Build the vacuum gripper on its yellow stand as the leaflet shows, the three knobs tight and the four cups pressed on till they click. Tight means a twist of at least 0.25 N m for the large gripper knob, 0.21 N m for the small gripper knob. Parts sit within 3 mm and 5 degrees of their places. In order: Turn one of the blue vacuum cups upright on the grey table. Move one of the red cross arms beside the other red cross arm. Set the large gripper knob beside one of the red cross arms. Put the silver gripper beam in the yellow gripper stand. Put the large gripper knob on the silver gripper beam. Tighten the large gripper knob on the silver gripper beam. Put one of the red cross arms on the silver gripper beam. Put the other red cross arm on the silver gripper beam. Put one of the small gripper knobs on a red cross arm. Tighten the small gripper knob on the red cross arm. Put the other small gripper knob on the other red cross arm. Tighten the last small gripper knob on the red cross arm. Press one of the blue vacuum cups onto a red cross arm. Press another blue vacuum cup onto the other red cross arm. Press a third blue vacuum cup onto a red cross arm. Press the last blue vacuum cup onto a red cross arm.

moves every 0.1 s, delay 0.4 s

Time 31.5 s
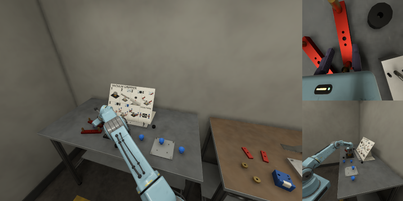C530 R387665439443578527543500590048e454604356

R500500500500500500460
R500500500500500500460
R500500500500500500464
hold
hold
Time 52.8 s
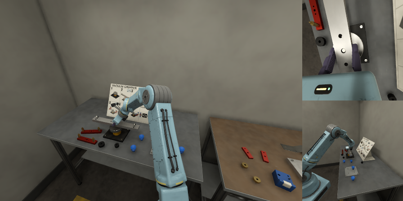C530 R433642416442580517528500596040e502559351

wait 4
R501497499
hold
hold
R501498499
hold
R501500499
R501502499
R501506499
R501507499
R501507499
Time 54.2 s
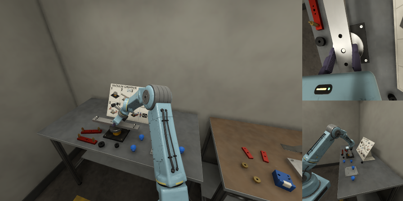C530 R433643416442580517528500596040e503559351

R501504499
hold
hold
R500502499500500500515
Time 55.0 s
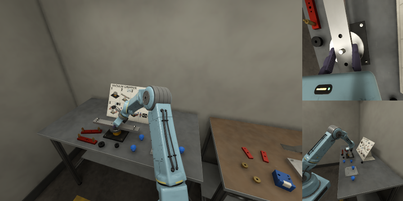C530 R433647416442580517529500596040e503561353

hold
R500499500
R501496502
R501487503
R500479502500500499500
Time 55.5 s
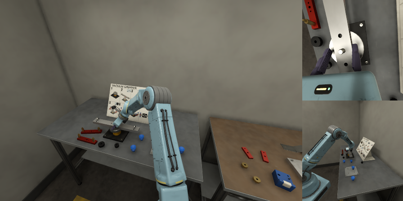C530 R433647416442580518529500596055e503561353

R497473497500499497500
R492473491500497493505
R483484480500493487500
R475499471501488481500e461494481
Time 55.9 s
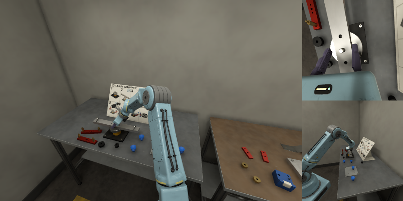C530 R433643417442580517529500596055e502560352

R471516465500485476500e453503484
R472527464499484474500e447511487
R473533464497484474500e447519490
R477532469497485477500e453523494
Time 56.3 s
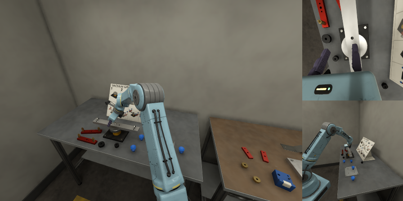C530 R428635410453587513520496598060e494554345

R484526479497489483500
R490517487498493489500
R496508494
R499503497
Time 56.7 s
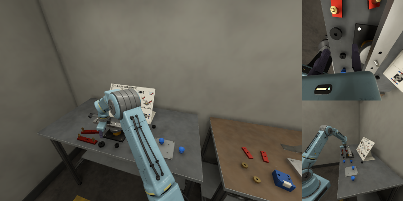C530 R416646395486599503495496600060e473558339

R501500500500500500500
hold
hold
hold
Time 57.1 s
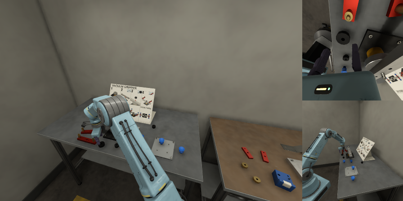C530 R412652390500600500485500599060e462564338

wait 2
R499507499500498500500
R498515499500495500500
R498522498500495500500
R499525497500495500500
R500524496
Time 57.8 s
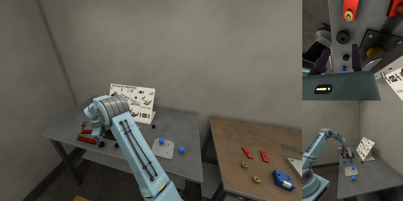C530 R412652390500600500485500599060e462564338

R501517496
R501509496
R501504497
hold
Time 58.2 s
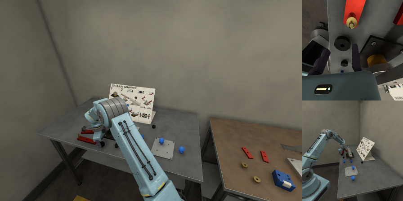C530 R412661390500600500478500598060e460568340

R500500500
R500500500500500500460
R500500500500500500460
R500500500500500500460
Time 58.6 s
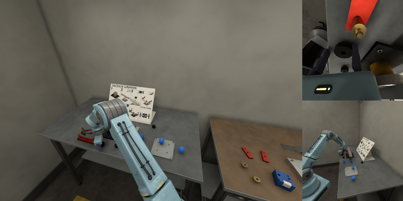C530 R412666388500600500477500597060e459570341

R500500500500500500460
R500500500500500500490
R500500500500500500490
R500500500500500500490
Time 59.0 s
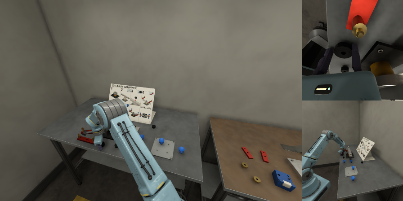C530 R412666388500600500478500597045e459569341

hold
hold
hold
hold
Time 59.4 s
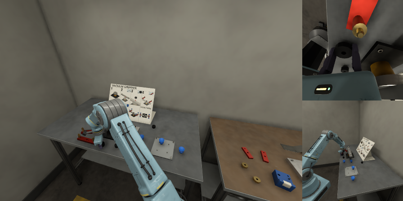C530 R412666388500600500478500597040e459569341

R500497500
R500492501
R500483501
R500474500500498500500
R501466501500491500500
R502462503499483500500
R505462508499473500500
R507462511500464500500e520491506
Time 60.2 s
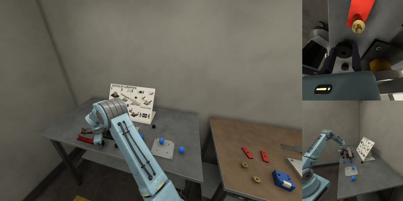C530 R412663388500600500478500597040e460568340

R510466515500459500500
R513471519500457500500e521498513
R515478522499457500500e519502515
R518484525499458500500e517505516
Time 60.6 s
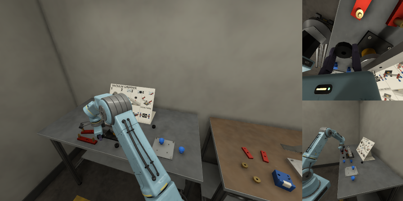C530 R413647390500600500453500588040e466562338

R518492525500459500500e515508516
R518501525500461500500
R514507521500469500500
R510510515500478501500
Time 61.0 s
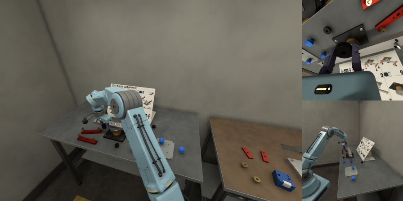C530 R419634397500600500410500543040e475561343

R505509507500487500500
R502506502
R500504500
hold
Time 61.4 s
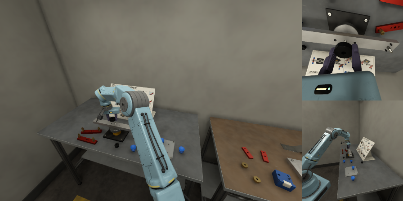C530 R426633408500600500401500488040e480565350

R500500500
hold
hold
R500501499
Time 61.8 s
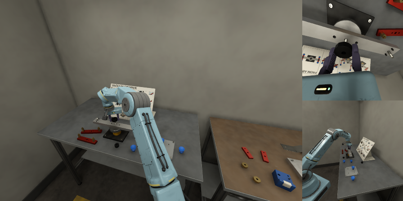C530 R428636410500600500403500477040e481566352

R499503499500500501500
R499504499
R500506499
R500506499
R500506500501500500500
R500507500
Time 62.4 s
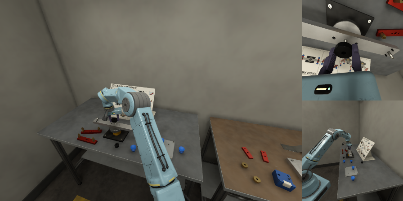C530 R427637410499600500403499477040e481566352

R500508499
R500506499
R500503499
R500502499
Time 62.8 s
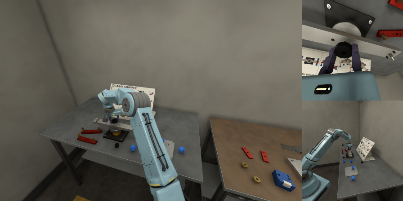C530 R428639410500600501403500477040e481567352

hold
hold
R499501503499523500500
R499501507499546499500
R501501509499554499500
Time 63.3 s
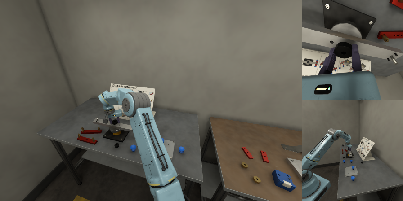C530 R428641410500600501403500477040e481567353

R503500509499557500500e492504500
R505500508500557499500e494503500
R507500507500556499500
R508500505500556499500
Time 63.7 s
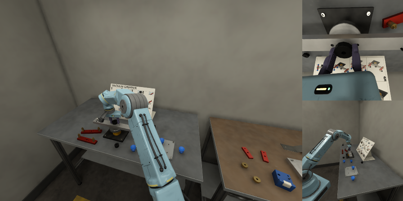C530 R427641412500600501402500520040e479568352

R509500503500555499500
R509500501500556499500
R510500499500556498500
R509500497500555498500
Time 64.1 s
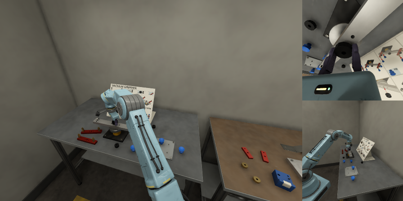C530 R430641415500600500451499587040e476569352

R508500495500554498500
R506500496500540499500e497495493
R502500498500517499500
hold
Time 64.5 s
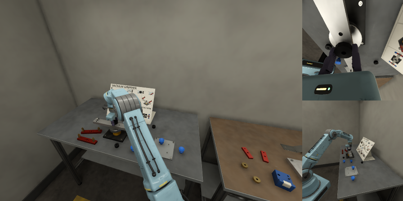C530 R434641416500600500534500594040e472567348

R500500500500500499500
R500500500500500499516
R500500500500500500500
hold
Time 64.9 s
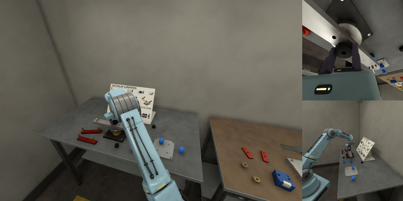C530 R436642414500600500572500569040e471566346

hold
hold
R501500501500498500500
R503500504500495500500
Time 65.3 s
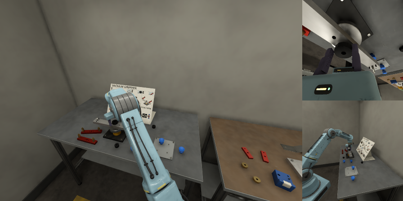C530 R436642414499600500573500569055e471566346

R501500507500484500500
R496500507500469500500
R492500505500458500500
R489500504500451500500
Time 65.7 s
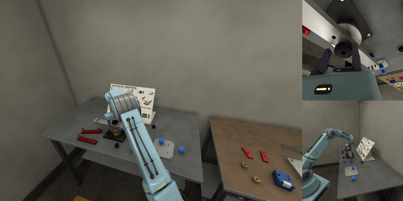C530 R436641415500600500571500571056e471566346

R488500502500447500500
R487501499499446500500
R487501496499444500500
R488500494500444500500e506503505
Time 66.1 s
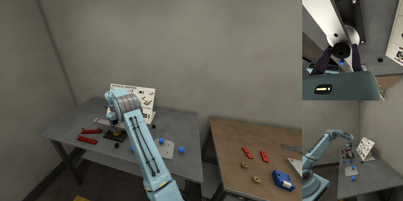C530 R434641417500600500527500596056e473568349

R490499492500444501500
R493500490499444501500
R494500488499444500500
R497499487500444500500
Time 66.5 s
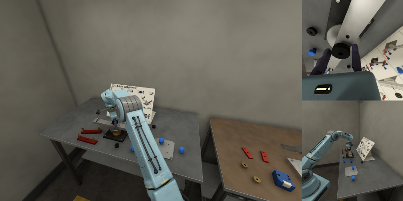C530 R429642416500600500447500585056e473571352

R500500487500445500500
R503500487500445500500
R505500488499445500500e517494503
R507499490499446501500
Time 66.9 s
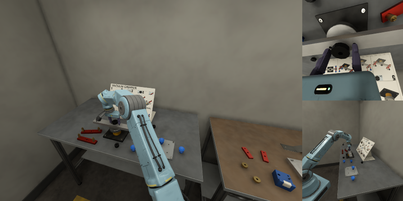C530 R426641412500600500401500515056e477570353

R510500492499445501500
R510500493500448500500
R511500496500448500500
R512500499500450501500
